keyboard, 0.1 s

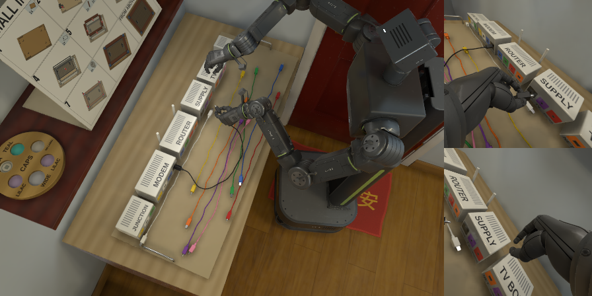R -8 1219 892, -18 98 0, -98 -18 -8, 3, tips 13 28 103, 13 50 104, 6 37 62, -8 34 55, -18 33 50. L 27 1281 747, -42 62 66, 69 -25 68, 2, tips 13 -30 104, 16 -50 105, 6 -38 53, -8 -36 47, -18 -35 43. Base. Camera 1397, 3 91 41, 100 -3 0

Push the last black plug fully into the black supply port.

R> a8 f4 s9 i1 q2 j1 x3 thumb 1 7 -2 index 2 -6 -2 middle 0 0 -1 L> a1 f3 i3 q1 l2 x2 index 0 1 0
